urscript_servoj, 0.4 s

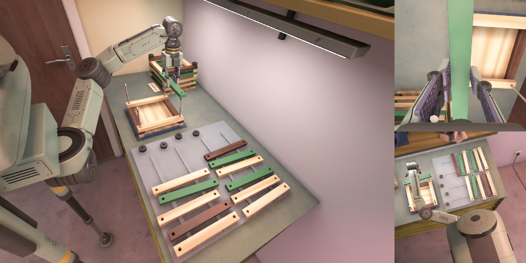R joints -71 110 71 71 -104 -114 81, 692 305 214, -1 -1 -100, -100 -5 1, 29. Torso joints 618. Base. Camera 357 -448 674, 41 59 -69, 87 -49 10
servoj([-1.2432, 1.9181, 1.2451, 1.2372, -1.8236, -1.9874, 1.4172])
rq_move(193)
set_torso([0.618])
set_base([0.000, 0.000, 0.0000])

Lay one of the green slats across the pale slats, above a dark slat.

servoj([-1.2250, 1.9132, 1.2521, 1.1887, -1.7885, -1.9841, 1.5111])
rq_move(213)
set_base([0.000, 0.000, 0.0001])
